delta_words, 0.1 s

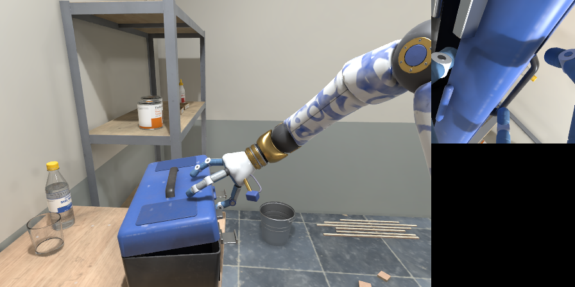R -38 309 595, -83 56 0, -56 -83 0, 104, tips 0 -61 146, 51 29 146, -52 30 147. Camera 1385, 0 30 96, 100 0 0

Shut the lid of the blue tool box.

R right 13 down 7 tipaway 0 close 2t500503501i500500500m500500500
